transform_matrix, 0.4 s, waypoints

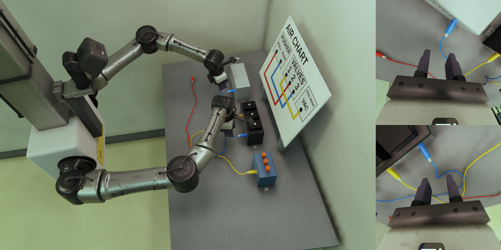R 640 -30 108, 14 -6 -99, -41 -91 0, 35. L 664 245 108, 15 4 -99, 25 -97 0, 36. Base. Camera 463 -695 1141, 0 58 -81, 98 -17 -12
right matrix: 0.901 -0.411 0.141 0.640 -0.407 -0.911 -0.061 -0.030 0.153 -0.003 -0.988 0.108; gripper: 0.035
left matrix: 0.956 0.253 0.149 0.664 0.249 -0.967 0.043 0.245 0.155 -0.004 -0.988 0.108; gripper: 0.036
base: 0.000 0.000 0.000

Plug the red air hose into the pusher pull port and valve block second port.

right matrix: 0.901 -0.410 0.140 0.640 -0.405 -0.912 -0.060 -0.030 0.152 -0.003 -0.988 0.108
left matrix: 0.956 0.251 0.148 0.664 0.248 -0.968 0.043 0.245 0.154 -0.004 -0.988 0.108
base: -0.034 0.003 0.000
